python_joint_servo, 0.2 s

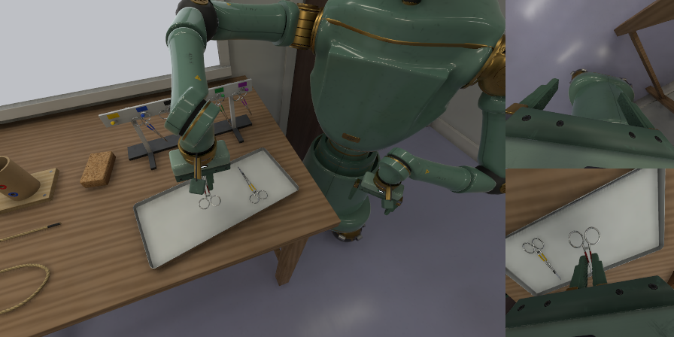R joints 124 35 -114 81 -109 99 -39, 619 -251 861, 0 -10 -99, 77 -63 7, 10. L joints 19 33 -54 133 71 -134 114, 285 139 616, 0 0 -100, 0 -100 0, 110. Torso joints 172. Camera 819 6 1299, -53 -33 -78, -51 86 -2
right.servo_j([2.165, 0.607, -1.988, 1.414, -1.897, 1.733, -0.677])
right.gripper.move(0.010)
left.servo_j([0.332, 0.574, -0.945, 2.322, 1.231, -2.332, 1.984])
left.gripper.move(0.110)
torso.move(0.172)

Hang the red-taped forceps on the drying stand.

right.servo_j([2.286, 0.570, -2.060, 1.483, -1.981, 1.930, -0.316])
right.gripper.move(0.000)
